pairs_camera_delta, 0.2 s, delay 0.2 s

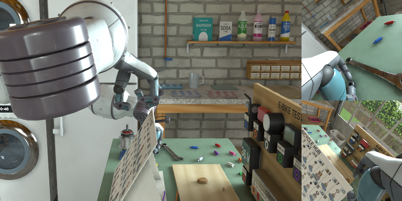R -34 27 990, -1 98 20, 93 -7 37, 25, tips 24 26 133, 25 90 135, 9 54 93. L 23 233 1658, -1 98 21, -26 20 -95, 7, tips 24 -38 134, 26 -77 136, 8 -55 93. Base. Camera 584, 1 -98 -21

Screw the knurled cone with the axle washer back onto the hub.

R: position x=+0 y=+0 z=+0 grip=+1 thumb thumb_x=+0 thumb_y=+0 thumb_z=+0 index index_x=+0 index_y=+0 index_z=+0 middle middle_x=+0 middle_y=+0 middle_z=+0 | L: grip=-7 thumb thumb_x=+1 thumb_y=-6 thumb_z=-4 index index_x=+1 index_y=+9 index_z=-5 middle middle_x=+1 middle_y=+1 middle_z=-4 | base forward=+0 left=+0 turn_left=+0.0
